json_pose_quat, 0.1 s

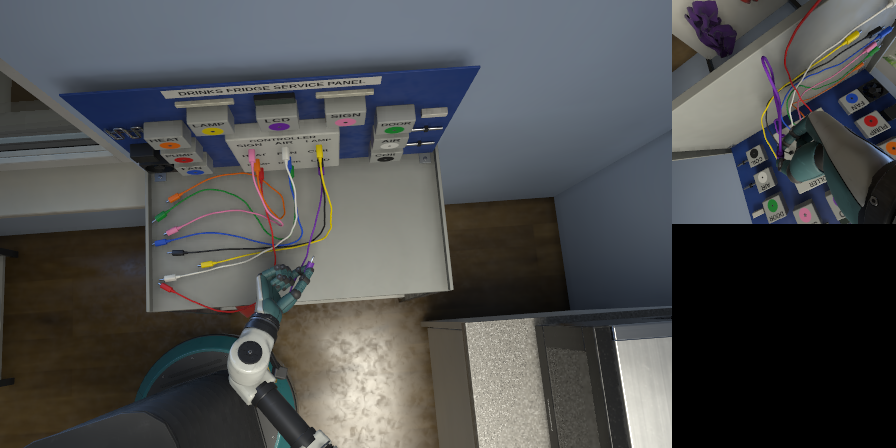R 300 -469 153, 38 -92 -11, 65 36 -67, 0, tips 10 36 123, 18 56 125, 7 45 63, -10 43 56, -22 42 51. Base. Camera 185 -498 1270, 17 -5 -98, -30 -95 0
{"arm": {"position": [0.300, -0.469, 0.153], "rotation": [0.384, 0.161, 0.729, -0.544], "gripper": 0.000, "thumb": [0.010, 0.036, 0.123], "index": [0.018, 0.056, 0.125], "middle": [0.007, 0.045, 0.063], "ring": [-0.010, 0.043, 0.056], "little": [-0.022, 0.042, 0.051]}, "base": [0.000, 0.000, 0.000]}

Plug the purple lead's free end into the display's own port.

{"arm": {"position": [0.319, -0.468, 0.197], "rotation": [0.345, 0.074, 0.714, -0.604], "thumb": [0.019, 0.055, 0.116], "index": [0.020, 0.036, 0.116], "ring": [-0.011, 0.043, 0.056], "little": [-0.021, 0.041, 0.051]}}
